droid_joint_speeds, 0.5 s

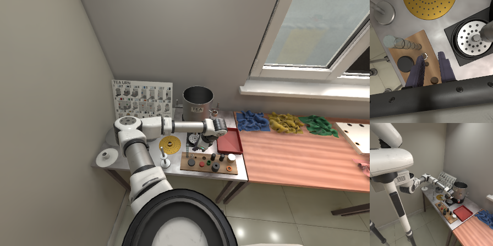R joints -33 82 106 118 116 102 -154, 644 -98 95, 16 38 -91, 92 -38 0, 26. Torso joints 673. Base. Camera 248 -6 743, 67 -5 -74, -8 -100 0

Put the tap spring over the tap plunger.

[-0.07, -0.13, 0.09, -0.05, 0.03, 0.01, -0.31, 0.77, 0.000, 0.000, 0.000, 0.000]
